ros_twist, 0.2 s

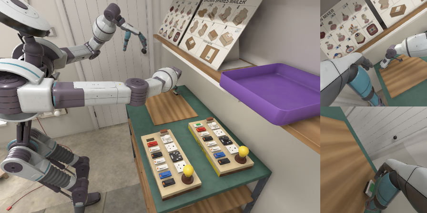R 907 277 50, 45 6 -89, -14 99 0, 50, tips 22 10 153, 21 106 155, 9 54 93. L 610 330 412, 0 0 -100, -100 0 0, 119, tips 22 14 152, 30 -130 154, 6 -130 154. Base. Camera 431 -898 727, 23 80 -55, 96 -29 -2

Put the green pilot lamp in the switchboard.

right_twist: {linear: {x: -0.001, y: 0.002, z: -0.041}, angular: {x: 0.00, y: 0.00, z: 0.00}}
right_gripper: {position: 0.035}
right_thumb: {thumb_x: 0.001, thumb_y: 0.032, thumb_z: 0.000}
right_index: {index_x: 0.000, index_y: -0.036, index_z: 0.000}
right_middle: {middle_x: 0.000, middle_y: 0.000, middle_z: 0.000}
left_twist: {linear: {x: 0.000, y: 0.000, z: 0.000}, angular: {x: 0.00, y: 0.00, z: 0.00}}
left_gripper: {position: 0.119}
left_thumb: {thumb_x: 0.000, thumb_y: 0.000, thumb_z: 0.000}
left_index: {index_x: 0.000, index_y: 0.000, index_z: 0.000}
left_middle: {middle_x: 0.000, middle_y: 0.000, middle_z: 0.000}
cmd_vel: {linear: {x: 0.000, y: 0.000}, angular: {z: 0.00}}
